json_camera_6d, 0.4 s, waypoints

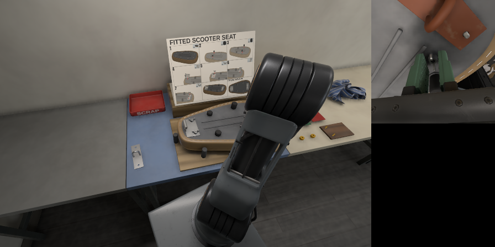R 287 -9 708, 0 64 76, 88 36 -30, 18. Base. Camera 647, 0 -64 -77
{"arm": {"position": [0.287, -0.009, 0.708], "rotation": [0.471, -0.674, 0.569, 0.882, 0.360, -0.303], "gripper": 0.018}, "base": [0.000, 0.000, 0.000]}

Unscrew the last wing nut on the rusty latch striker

{"arm": {"position": [0.288, -0.032, 0.684], "rotation": [0.576, -0.625, 0.527, 0.818, 0.441, -0.370], "gripper": 0.024}, "base": [0.000, 0.000, 0.000]}
